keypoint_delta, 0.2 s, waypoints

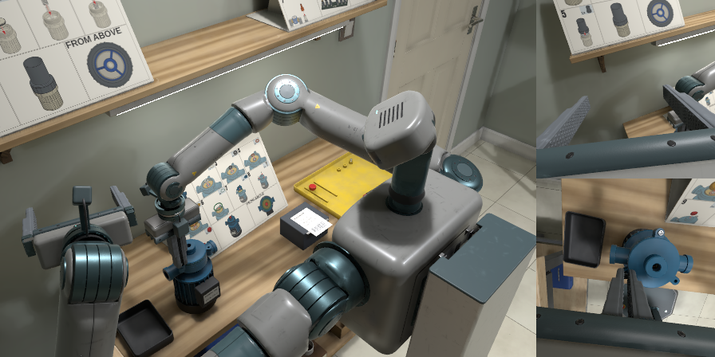R -240 928 866, -1 100 0, 74 0 67, 7. L -342 543 639, -44 28 85, 89 3 45, 128. Base. Camera 1939, -1 61 79, 100 1 0

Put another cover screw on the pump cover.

R499500500504500515504500484 L500500500500500500500499500 B500500500
